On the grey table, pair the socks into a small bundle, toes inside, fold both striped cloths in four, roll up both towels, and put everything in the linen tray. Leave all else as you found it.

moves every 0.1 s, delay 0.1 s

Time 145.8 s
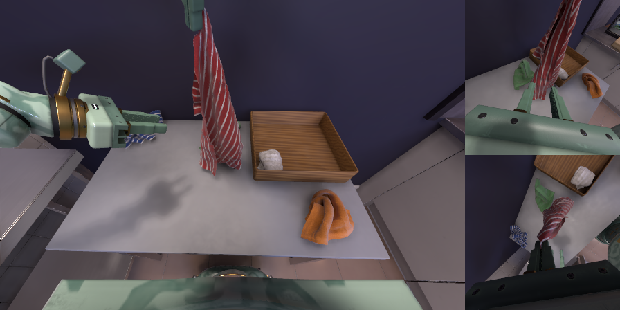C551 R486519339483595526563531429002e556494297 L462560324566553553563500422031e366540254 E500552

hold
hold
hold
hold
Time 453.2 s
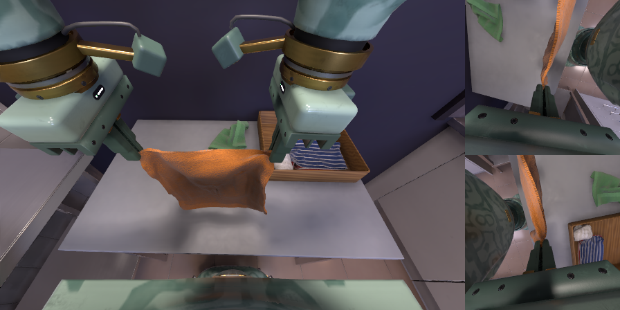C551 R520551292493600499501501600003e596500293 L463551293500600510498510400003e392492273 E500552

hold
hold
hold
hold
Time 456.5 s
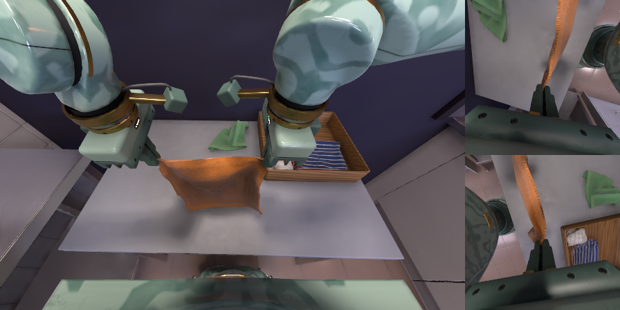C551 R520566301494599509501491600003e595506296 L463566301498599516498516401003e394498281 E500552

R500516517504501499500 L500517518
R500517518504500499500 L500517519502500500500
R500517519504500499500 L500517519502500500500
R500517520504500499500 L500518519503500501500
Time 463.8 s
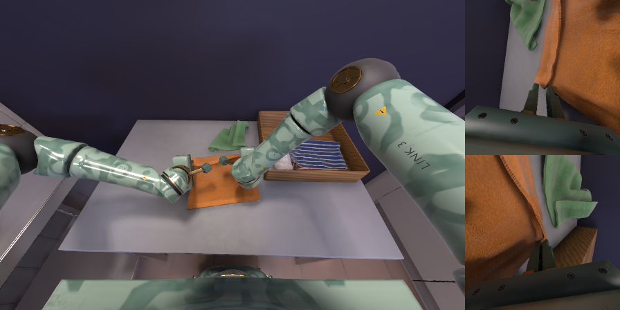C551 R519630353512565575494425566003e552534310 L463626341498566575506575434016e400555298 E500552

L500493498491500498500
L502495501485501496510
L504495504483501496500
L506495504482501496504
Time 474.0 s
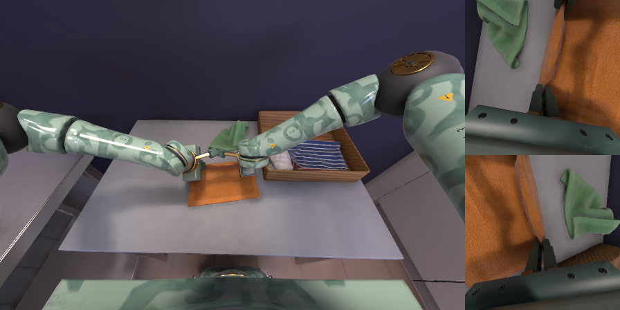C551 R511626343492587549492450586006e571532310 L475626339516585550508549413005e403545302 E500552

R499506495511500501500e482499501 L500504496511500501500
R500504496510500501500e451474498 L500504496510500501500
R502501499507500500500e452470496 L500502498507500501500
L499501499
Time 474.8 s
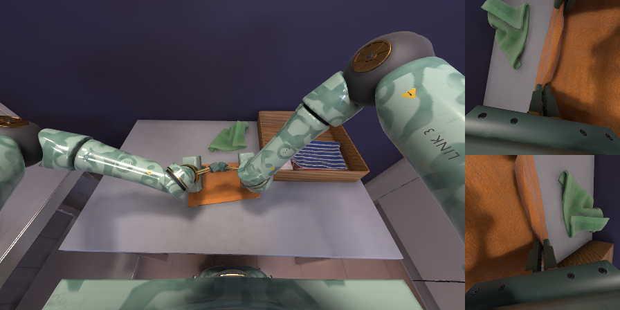C551 R511629341490577564493436576006e556526310 L475629337515575564507564423005e404552301 E500552

R500499498500500500512e495496499 L500499498500500500513
R500499497e495497499 L500499497
R500499496e497497499 L500499497
R500497495499500500500e503498500 L501497495
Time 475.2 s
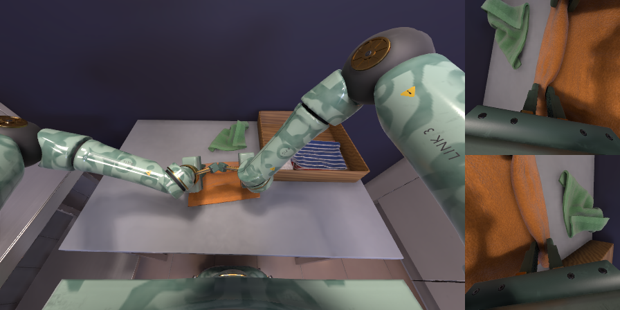C551 R511629340490577564493436576018e554525310 L475628336515575564507564423018e404552301 E500552

R501495492498500500500e509500501 L501495492498500500500
R501493490498500500500e508496500 L501493490
R502491490498500499500e507493499 L501491490498500500503
R500490491497500499500e506493499 L501491490497500499500
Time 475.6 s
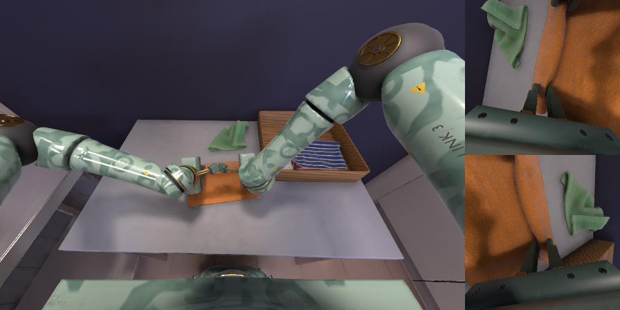C551 R512627337490578562493437578018e556524309 L475627334515576563507563422018e403551300 E500552

R500491493496500500508 L501491493496500499506
R501490497493501499500e514491499 L501490498492500499500
R501489500488500499508e519492498 L500488501488500499507
R500488501485500499500e521492498 L500488501486500499500
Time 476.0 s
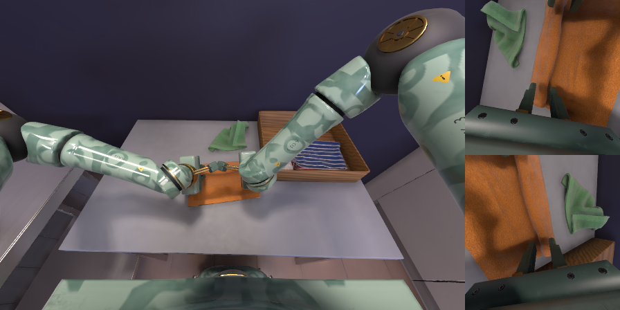C551 R512623335491582557492443582026e560520309 L476623331516580557507557418027e402547301 E500552

R499489502485500499506e519498499 L500489501485500499506
R499491502485500498500e518503500 L499491502485500499500
R500492503485500498504e514504500 L500492504485500498504
R500496503485500499500 L500496504485500498500
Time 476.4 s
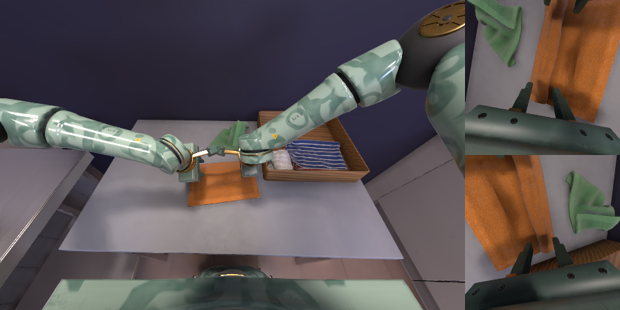C551 R512619335493592538491462592040e569519308 L475618331517590539508538408040e402537301 E500552

R499500505485500499504 L500499505485500499504
R499502507485500499500 L499501507485500499500
R499501509485500498504 L499501509484499498504
R499501509485500498500 L499501509484500498500
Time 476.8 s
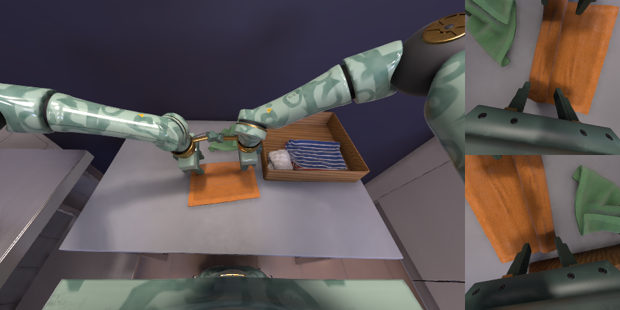C551 R512618338495598517491483598048e570522309 L475618334519596518509517402048e404534302 E500552

R498501509485500498504 L499502508485500499504
R499502508484500499500 L499502508485500499500
R499501506486499499500 L499501506486500498500
R500501503491499499500 L500500503491500498500
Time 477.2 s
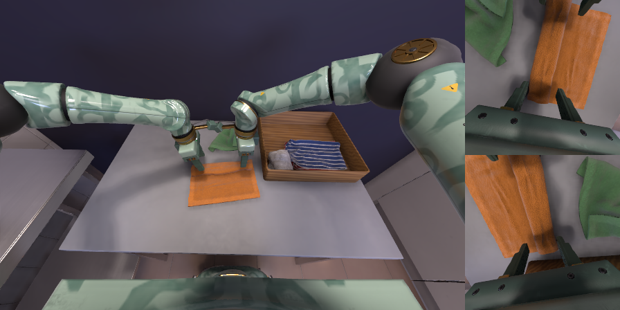C551 R511619342497600493491506599056e566529311 L475619338521598496509494401056e408536304 E500552

R499499501497500500500
R500499499
hold
R501501500 L500500500
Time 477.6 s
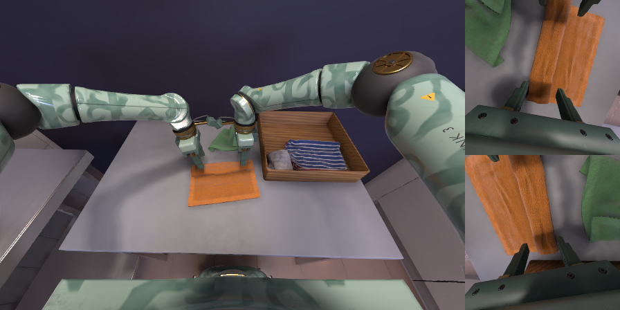C551 R511619343497599485491514599056e563532311 L475619339522597488509486401056e409538305 E500552

R500506501499500500500 L499506501499500500500
R500512502 L500513502498500500500
R500518503498500499500 L500518503497500500500
R500520504498500499497 L500520504498500500497
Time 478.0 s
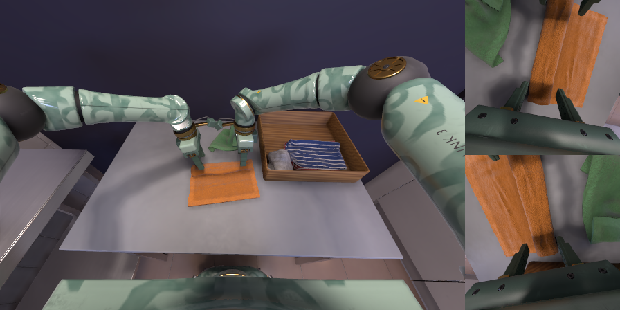C551 R511622343497599484491515598056e563534311 L475621340522597487509485402056e410540306 E500552

R499520503498500500500 L499520504498500500500
R499518503498500500500 L499518503498500500500
R499515502498500500500 L500514502498500500500
R500510501498500500493 L500510502498500500493
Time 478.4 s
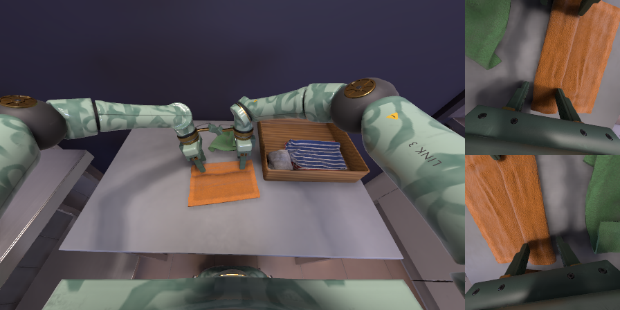C551 R511630345498598481491519598053e558542311 L475630342522596483509481402053e414547306 E500552

R500504500498500500500 L500504500498500500500
R500501499498500500494 L500501498498500500494
R500500498498500499500 L501501497498500500500
R501500497497500499493 L501501497497500499493
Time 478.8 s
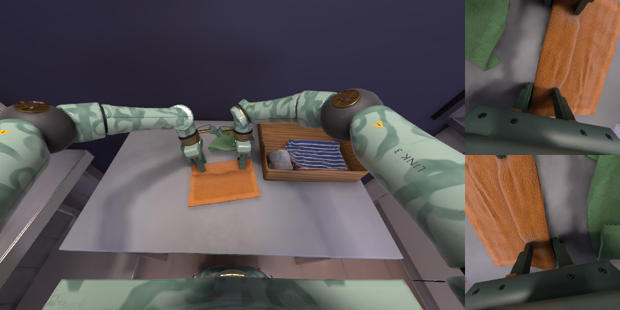C551 R511633345498597477491522597040e556546311 L475632342523595480509478403040e416549307 E500552

R500500496497500500500 L501501496497500499500
R500500496497500500494 L500501495497500500494
R500500495498500500500 L500501494497500500500
R501500495498500500494 L500501494497500500494
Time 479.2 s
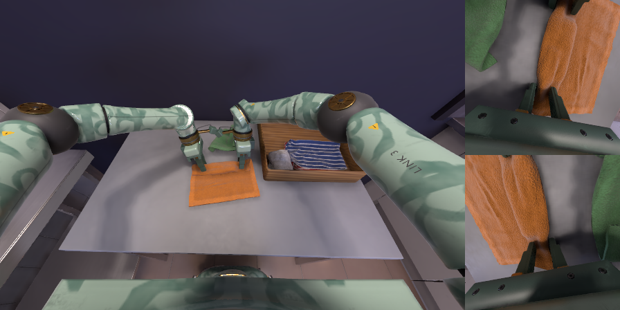C551 R511633344499596473491527596027e554547310 L475632341523594476508474404027e416550307 E500552

R501500495497500500500 L500501494497500500500
R501500496497500499493 L501500495497500500493
R500500496498500499500 L501500495497500500500
R500500496498500500494 L500500496497500500495
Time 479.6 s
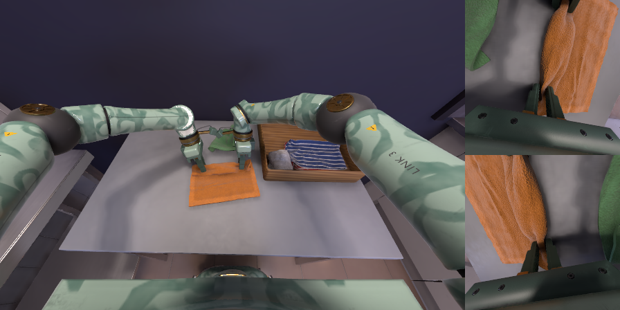C551 R511633342499595469491530595015e554547310 L475632339523593472508470405015e417550307 E500552

R501500497497500500500
L500501498498500499500
R500501499498500499500
L500501499499500500500
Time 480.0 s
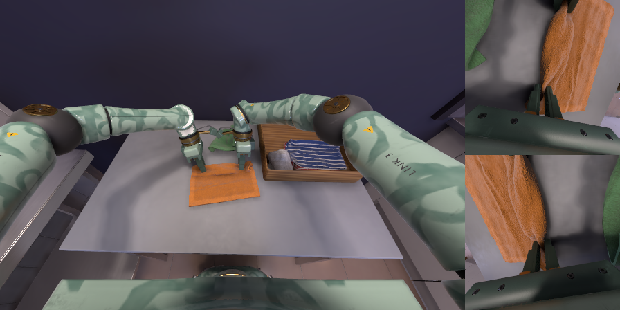C551 R511633341499594466491534594010e553548310 L475632338524592469508467406010e417551307 E500552

R500501499500500500500
hold
hold
R501497499505500500500 L500497498505500501500e494490500
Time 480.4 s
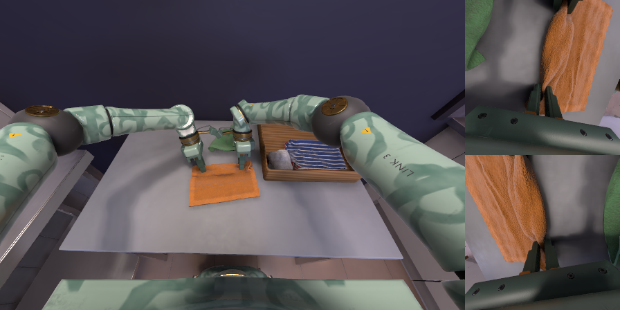C551 R511633341499594466491534594010e553549310 L475632338524592468508466406010e417551307 E500552

R501494497510500501500 L500494497510500502500
R501490496512500501500 L500490496512500501500
R501488496512500501500 L501488496512500501500
R501488496512500501496 L500488496512500501500
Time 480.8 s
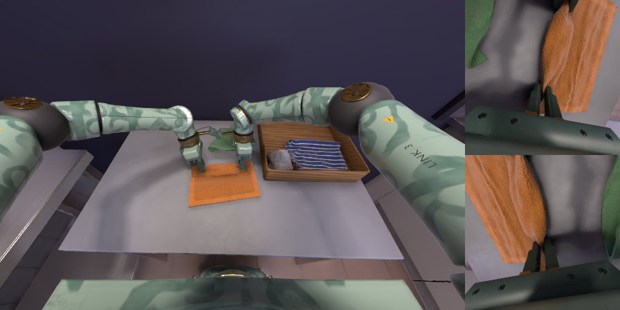C551 R511630340499597476491523597010e559542311 L475630337523595479509476403009e413546306 E500552

R501488496511500502500 L500488496512500501500
R501490495511500502500 L501489495511500501500
R500493495509500501500 L501493496508500501500
hold
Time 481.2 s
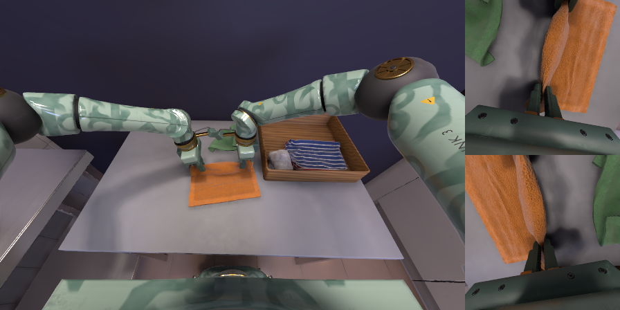C551 R512626339497600493491506599008e567533311 L475625335521598496509494401009e408540304 E500552

R500499500 L500499499501500500500
R500500501500500500505
hold
R500499499500500500496
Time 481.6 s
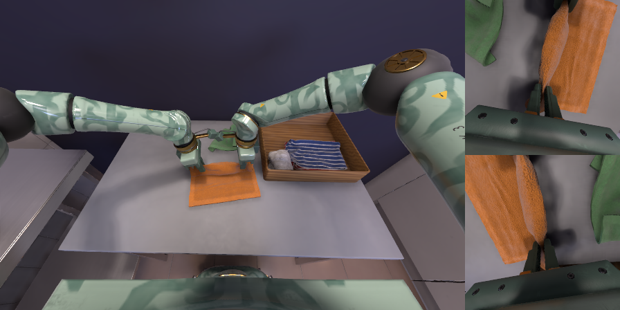C551 R512625338497600497491503600013e567531311 L475625335521598499509497400009e407539304 E500552

hold
hold
hold
R501499499502500500495 L500499499502500500495
R501499498504500500495 L500498498504500500495
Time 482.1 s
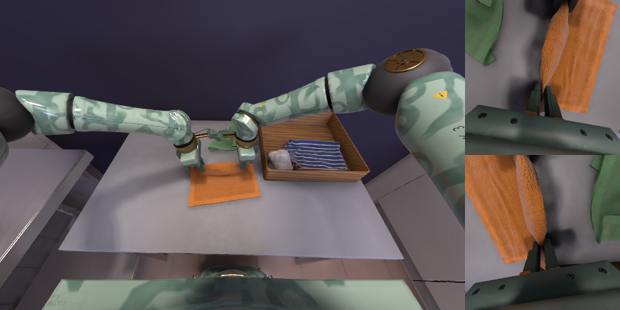C551 R512625338497600497491503600010e567531311 L475625335521598499509497400009e407539304 E500552

R501498496508500501500 L500498496508500501500
R502497493512500501500 L499498494512500502500
R502496489514500501500e507489498 L501496490514500502500
R501496488514500501500e508492498 L502495488514500501500
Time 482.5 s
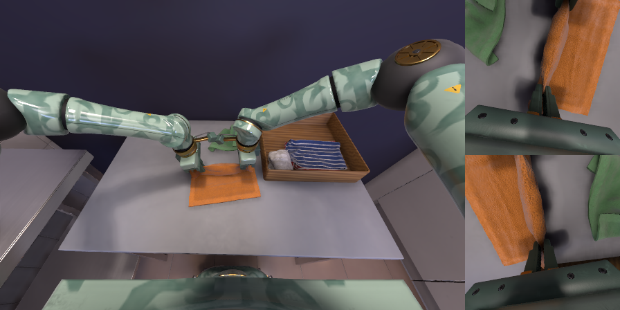C551 R512624337496600508491492599007e569527310 L475624333520598510509508401005e405537303 E500552

R501497488514500502500e506492498 L502497487514500501500
R501497489514500502500e500494499 L501498488514500502500
R501499490512500501500e497497500 L500500490513500502500
R501502491510500501500e494498500 L501502491511500501500
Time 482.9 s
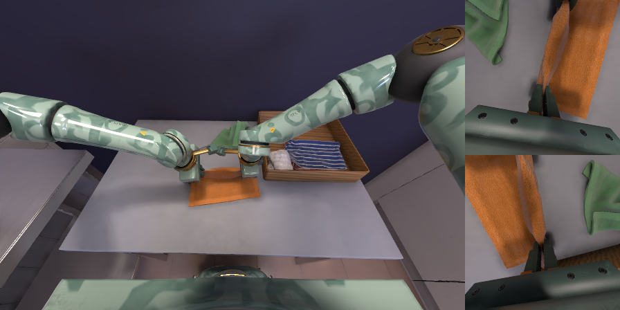C551 R512623332494596528491471595007e571524309 L476623328518594529509528404005e403536302 E500552

R501504492510500501500e494503501 L501503492510500501500
R501505491510500501500e492506501 L501505492510500501500
R501507492510500500500 L501507492510500501500
R500505494510500501500 L501506493510501501500
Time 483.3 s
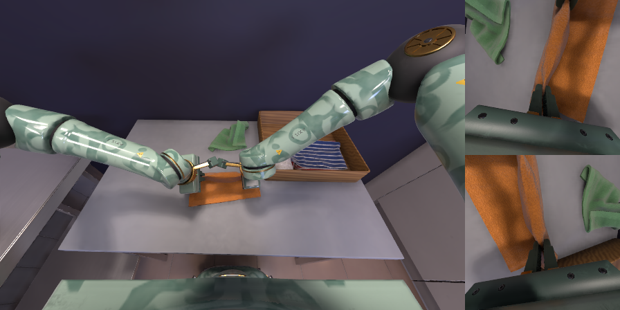C551 R513625328493591542492458590007e569525310 L476624325516589543509542410005e403541302 E500552

R501506494510500501500 L501506493510501501500
R500504495509500501500 L501504496509500501500
R500502497506500500500 L501502497506500500500
hold
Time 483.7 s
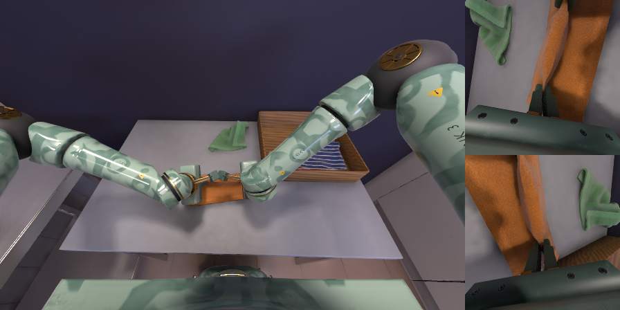C551 R513628326492584554492446584007e565529311 L476627323516582555507554416005e405549302 E500552

hold
hold
hold
R500500500
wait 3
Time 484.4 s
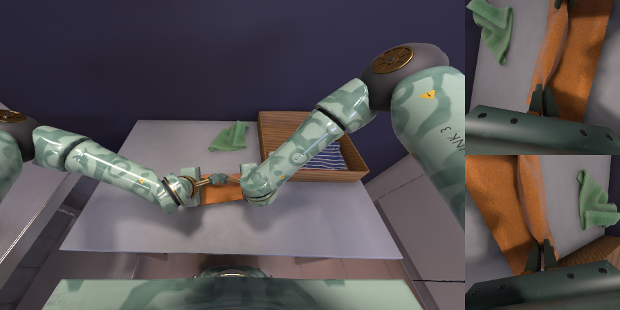C551 R513628326492583555492444582007e564529311 L477628322516581556507556417005e405550302 E500552

hold
R500498501 L499498502
R500496504501500501500 L499497504
R499495506 L499495506501500500500
R499495506501500500500 L500495507
R499496506 L500496507502500501500
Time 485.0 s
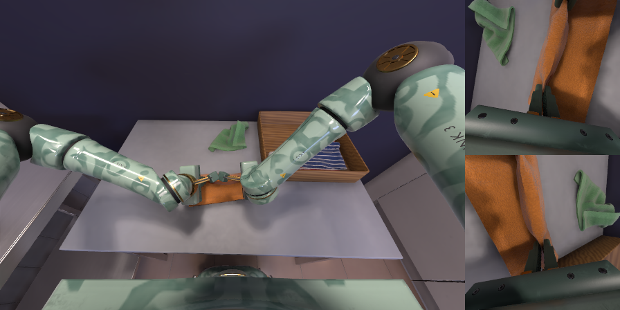C551 R513627327491582556493444582007e565529311 L476627324516581557507556418005e404549302 E500552

R499497507502500500500 L499497506e502496503
R500499507 L499499506e501496502
R500501507 L499501506501500500500
R499503506501500500500 L500502507
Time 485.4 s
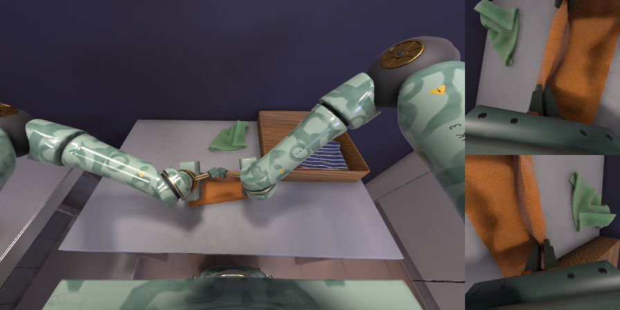C551 R513625330491582557493442581007e565528310 L476625326515580558507557418005e404546302 E500552

R499505505 L499504506
R500504506501500500500 L499504506501500500500
R500502505 L499503504
R500501502501500500500 L500501502
